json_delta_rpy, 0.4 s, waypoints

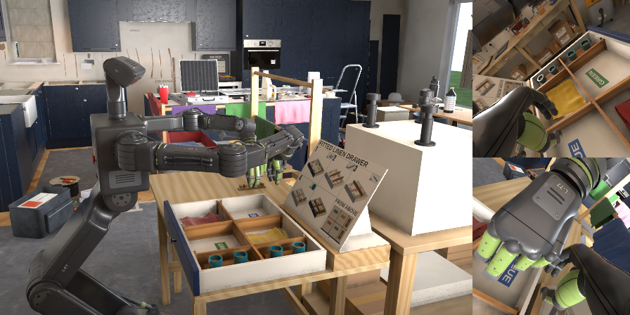R 573 -168 188, 1 2 -100, 7 100 2, 25, tips 15 27 125, 24 67 126, 6 67 125, -10 40 66, -21 39 60. L 476 -160 187, 0 -2 -100, 6 100 -2, 24, tips 15 -27 124, 24 -66 125, 6 -67 125, -10 -41 66, -21 -39 59. Base. Camera -136 -1509 717, 36 89 -28, 93 -38 0

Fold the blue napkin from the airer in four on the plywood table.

{"right": {"position": {"x": 0.2, "y": -1.9, "z": -0.9}, "rotation": {"roll": 0.1, "pitch": 0.0, "yaw": 0.0}, "thumb": {"thumb_x": 0.0, "thumb_y": 0.1, "thumb_z": 0.0}, "index": {"index_x": 0.0, "index_y": -0.1, "index_z": 0.0}, "middle": {"middle_x": 0.9, "middle_y": 0.0, "middle_z": -0.1}, "ring": {"ring_x": 0.0, "ring_y": 0.0, "ring_z": 0.1}, "little": {"little_x": 0.5, "little_y": 0.1, "little_z": -0.8}}, "left": {"position": {"x": 0.1, "y": -1.2, "z": -0.5}, "rotation": {"roll": 0.1, "pitch": 0.0, "yaw": 0.0}, "thumb": {"thumb_x": 0.0, "thumb_y": -0.2, "thumb_z": -0.7}, "index": {"index_x": 0.0, "index_y": 0.1, "index_z": 0.0}, "middle": {"middle_x": 0.0, "middle_y": 0.0, "middle_z": 0.2}, "ring": {"ring_x": 0.0, "ring_y": 0.0, "ring_z": 0.2}, "little": {"little_x": 0.2, "little_y": 0.0, "little_z": 0.0}}, "base": {"forward": 27.9, "left": 87.1, "turn_left": 0.0}}
